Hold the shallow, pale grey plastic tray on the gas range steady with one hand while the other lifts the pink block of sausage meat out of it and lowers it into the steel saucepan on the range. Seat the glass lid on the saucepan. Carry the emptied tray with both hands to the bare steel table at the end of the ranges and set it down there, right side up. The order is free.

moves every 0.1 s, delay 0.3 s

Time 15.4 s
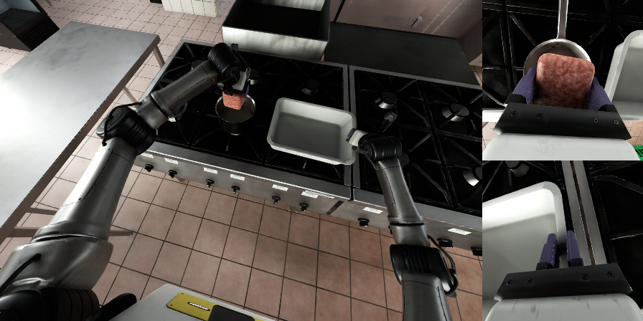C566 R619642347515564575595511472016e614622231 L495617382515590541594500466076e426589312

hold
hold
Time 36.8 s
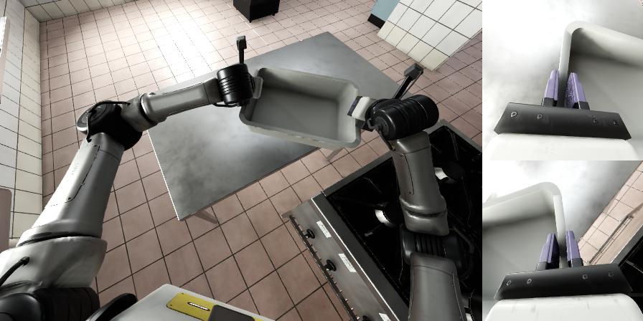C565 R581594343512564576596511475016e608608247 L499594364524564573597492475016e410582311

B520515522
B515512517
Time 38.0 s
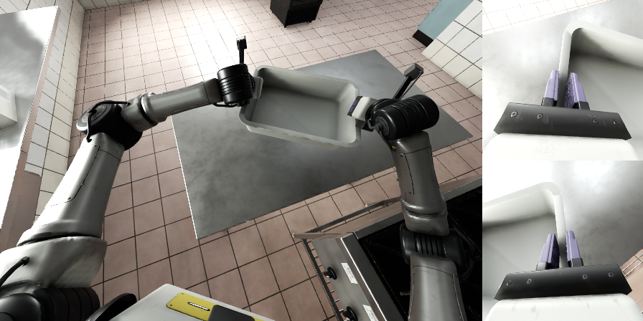C565 R589593342514564576596511473016e613607245 L508593365526564572596492472016e418580315

R503512507 L503512507
R505523512 L505523512
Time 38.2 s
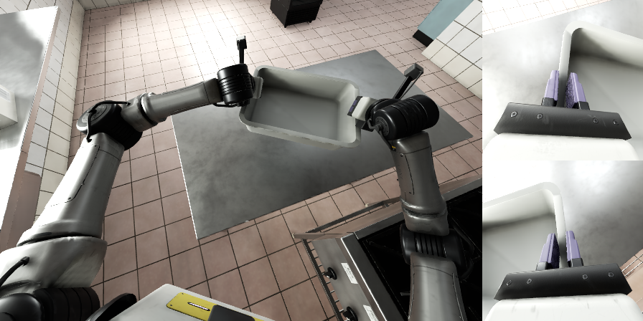C565 R589593342514564576596511473016e613607245 L508593365526564572596492472016e418580315

R507531517 L507531517
R508539521 L508540521
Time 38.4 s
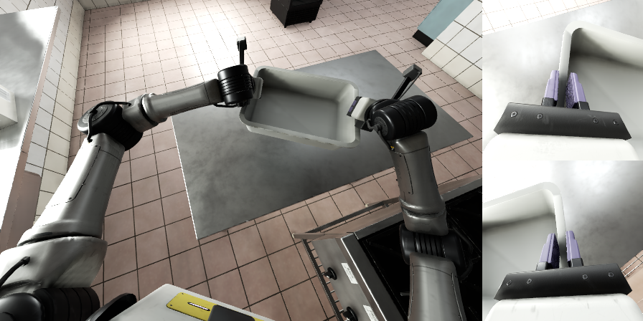C565 R589594343514564576596511473016e613607245 L508594366526564572596492472016e418581315

R509545524 L509545524
R509547522 L509547522
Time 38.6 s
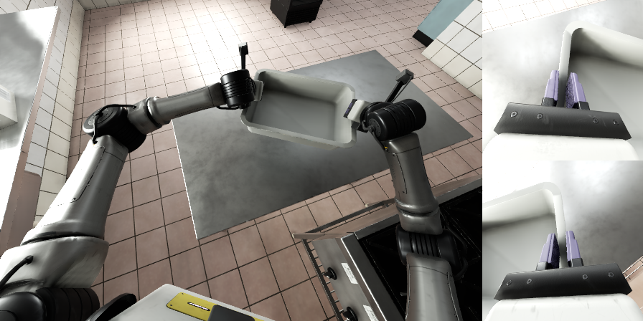C565 R591600345514564576596511473016e612609244 L510600369526564572596492472016e419583315

R507547518 L507547518
R505545512 L505545512e512517495
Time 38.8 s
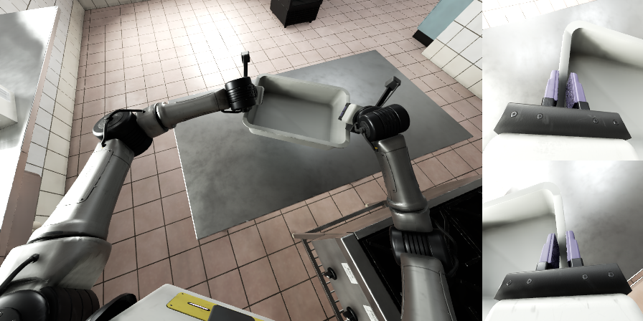C565 R592606349514564576596511473016e610611244 L511606372526564572596492472016e422587314

R503543508 L503543508e510515495
R501537504 L501537504
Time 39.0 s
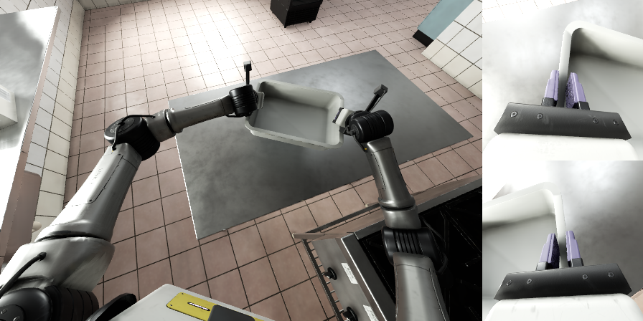C565 R594617354514564576596511473016e608614245 L513617377526564572596492472016e425592314

R501530501 L500531501
R500522499 L500522499
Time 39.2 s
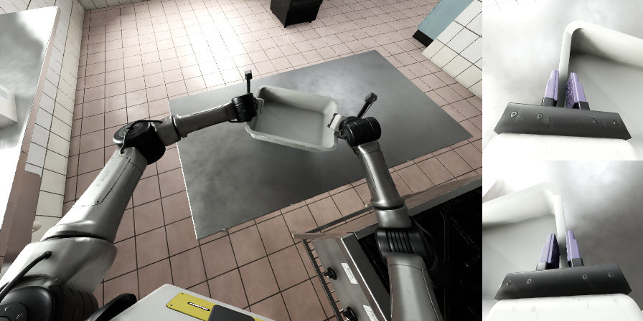C565 R595629357514564576596511473016e605617244 L514629380526564572596492472016e428596312

R500514500 L500515500
R500508501 L500508501
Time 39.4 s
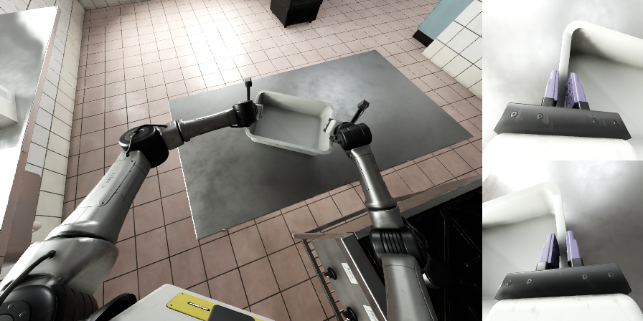C565 R595635358514564576596511473016e603620244 L514635381526564572596492472016e430599311

R500504501 L500504501
hold
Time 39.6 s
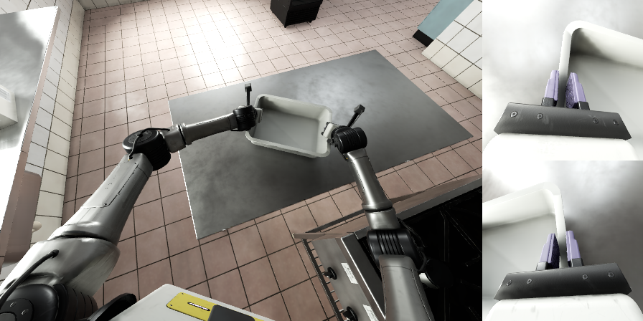C565 R596641358514564576596511473016e602621243 L514641381526564572596492472016e430602310

hold
R500501500500500500517 L500501500500500500516
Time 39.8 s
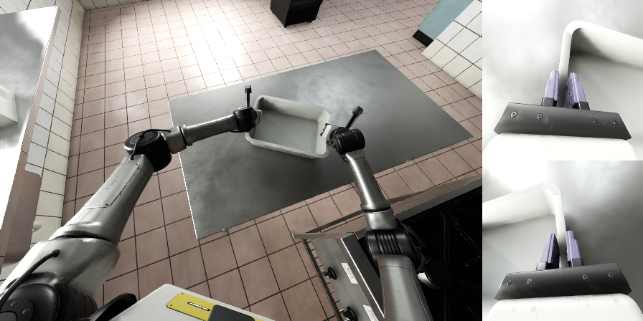C565 R595643358514564576596511473016e602622243 L514643381526564572596492472016e431603310

R500500500500500500520 L500500500500500500520
hold
hold
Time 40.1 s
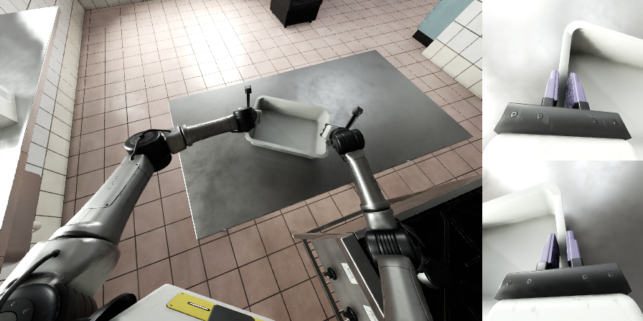C565 R595643358514564576596511473016e602622243 L514643381526564572596493472016e431603310

hold
hold
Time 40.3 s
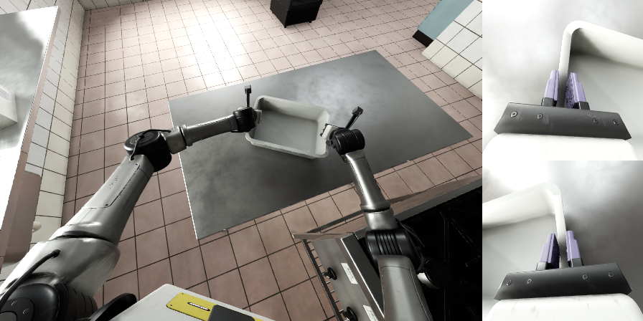C565 R595643358514564576596511473016e602622243 L514643381526564572596492472020e431603310

hold
R500499499500500500540 L500499499500500500540
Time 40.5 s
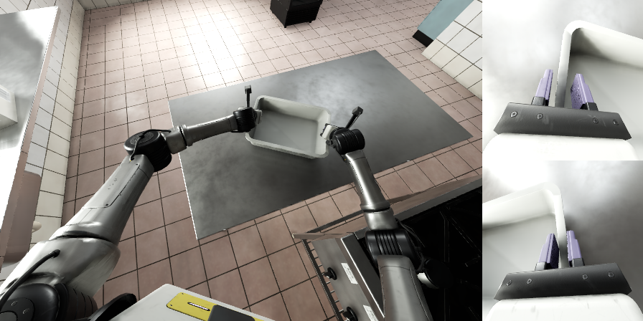C565 R595643358514564576596511473022e602622243 L514643381526564572596492472036e431603310

R500496497500500500540 L499496497500500500540
R499491493500500500540 L498491493500500500540
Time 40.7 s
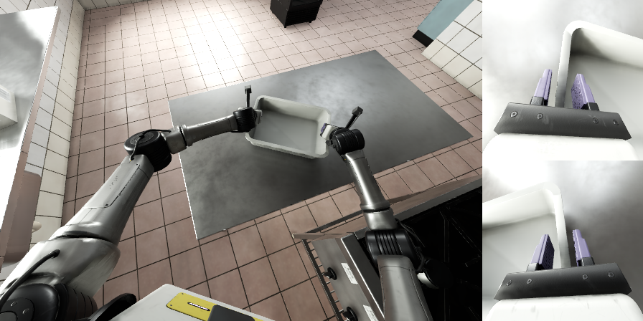C565 R595643358514564576596511473035e602622243 L514643381526564572596492472036e431603310

R498483487500500500540 L496483488500500500540
R496477481 L493476482500500500540
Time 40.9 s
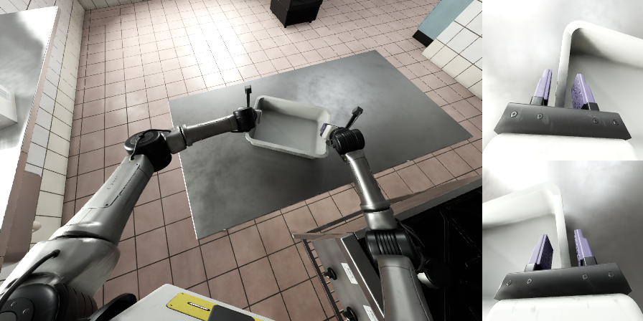C565 R595643358514564576596511473044e602622243 L514643381526564572596493472036e431603310

R496471475 L491471476500500500540
R495467471 L490467472500500500535
